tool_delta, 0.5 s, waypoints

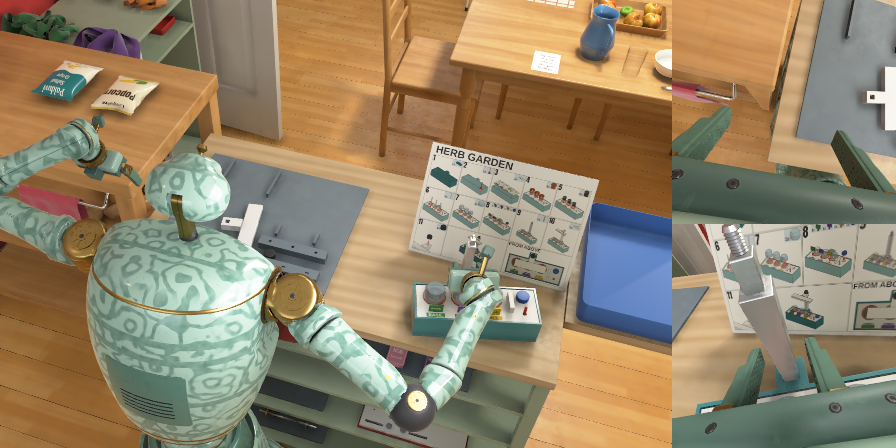R 342 1269 1099, 5 51 86, 100 0 -6, 45. L -531 1164 1295, 14 90 41, 95 -1 -30, 110. Base. Camera 1391, 1 72 70, 100 -2 0

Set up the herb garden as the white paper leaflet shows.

R501500471500500500500 L500500500 B500500500
